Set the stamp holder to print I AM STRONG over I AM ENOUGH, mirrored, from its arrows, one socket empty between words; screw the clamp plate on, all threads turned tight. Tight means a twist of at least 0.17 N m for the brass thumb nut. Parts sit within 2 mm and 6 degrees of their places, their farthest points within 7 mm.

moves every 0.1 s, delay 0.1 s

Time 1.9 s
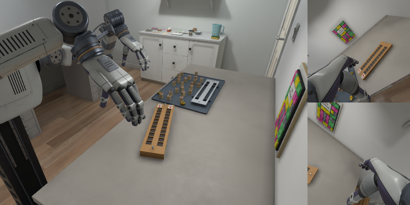C531 R480567352500600500587500451096t515488623i521606624m504606625r487607622l472604602e395543316 L477579468500600500413500549096t515512623i521394624m504394625r487393622l472396602e425585534

hold
R500497500 L500498500
R500491500e500491500 L500491500e500491500
R500483500e500483500 L500483500e500483500
R500476500e500478500 L500477500e500477500
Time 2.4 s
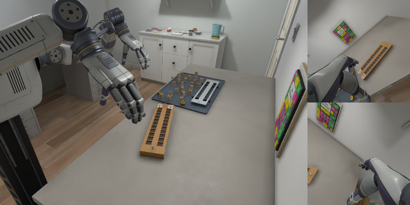C531 R480563352500600500587500451096t515488623i521606624m504606625r487607622l472604602e395539316 L478575468500600500413500549096t515512623i521394624m504394625r487393622l472396602e426581534

R499473500e500475501 L499473500e501474501
R500475500e500476501 L500474500e501475500
R500478500e500478500 L500478500e500478500
R500481500e500480500 L500481500e499480500
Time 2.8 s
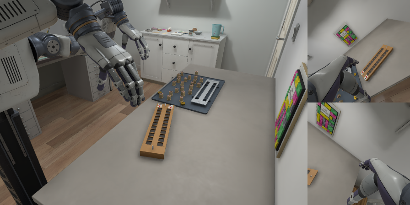C531 R480552352500600500587500451096t515488623i521606624m504606625r487607622l472604602e395529316 L477564468500600500413500549096t515512623i521394624m504394625r487393622l472396602e426570534

R500480500e500480500 L500480500e500480500
R500483500e500482499 L500483500e499483500
R500490500e500487498 L500490500e498490499
hold
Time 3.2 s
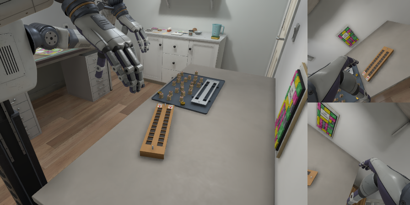C531 R480545352500600500587500451096t515488623i521606624m504606625r487607622l472604602e395522316 L477557468500600500413500549096t515512623i521394624m504394625r487393622l472396602e425563534

hold
hold
hold
hold
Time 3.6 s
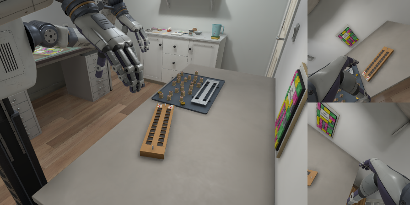C531 R480545352500600500587500451096t515488623i521606624m504606625r487607622l472604602e395522316 L477557468500600500413500549096t515512623i521394624m504394625r487393622l472396602e425563534

B500502499
B500509497
B500519494
B500528491
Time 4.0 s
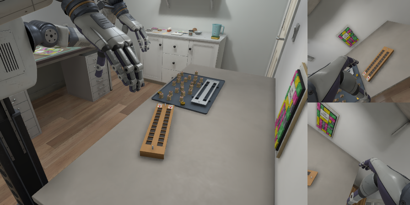C531 R481545353500600500587500451096t515488623i521606624m504606625r487607622l472604602e396522318 L479557469500600500413500550096t515512623i521394624m504394625r487393622l472396602e428563536

B500536489
B499544486
B498551484
B498558481
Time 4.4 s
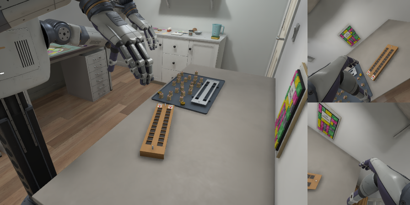C531 R487545364500600500585500447096t515488623i521606624m504606625r487607622l472604602e400522332 L490557480500600500415500553096t515512623i521394624m504394625r487393622l472396602e442563549

B497562480
B496564479
B495567478
B493569477
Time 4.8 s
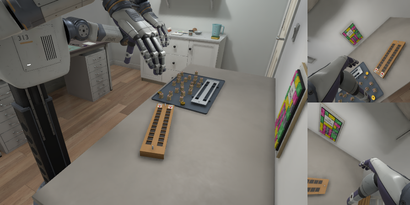C531 R496545381500600500581500442096t515488623i521606624m504606625r487607622l472604602e407522354 L506557496500600500419500558096t515512623i521394624m504394625r487393622l472396602e462563567

B492568478
B491567478
B490564479
B490560480
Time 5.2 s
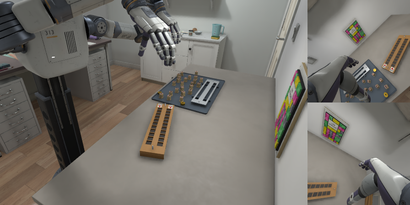C531 R504545398500600500577500436096t515488623i521606624m504606625r487607622l472604602e414522377 L522557512500600500423500564096t515512623i521394624m504394625r487393622l472396602e483563586

B490554482
B490548484
B491542486
B493534488
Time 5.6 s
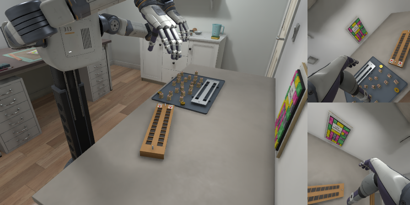C531 R510545411500600500574500433096t515488623i521606624m504606625r487607622l472604602e419522395 L534557525500600500426500567096t515512623i521394624m504394625r487393622l472396602e498563600

B494526491
B495517494
B498509497
hold
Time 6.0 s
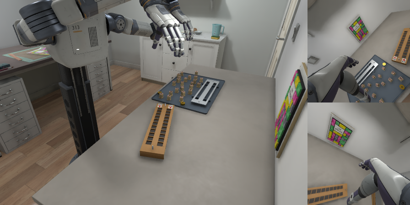C531 R512545417500600500573500431096t515488623i521606624m504606625r487607622l472604602e421522402 L538557530500600500428500569096t515512623i521394624m504394625r487393622l472396602e504563605

hold
hold
hold
hold
